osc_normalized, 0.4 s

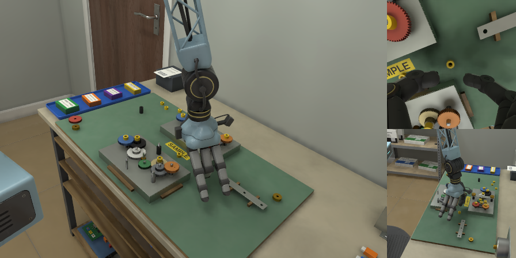R 624 -102 50, 9 -6 -99, -57 -82 -1, 38, tips 0 -32 158, 30 124 157, 0 30 160, -30 125 156. Camera 47 -420 596, 72 44 -54, 57 -82 10

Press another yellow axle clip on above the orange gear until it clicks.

[0.057, -0.041, -0.071, 0.001, -0.004, 0.034, 0.50, 0.000, 0.000, 0.000, 0.000, 0.000, 0.000, 0.000, 0.000, 0.000, 0.000, 0.000, 0.000]
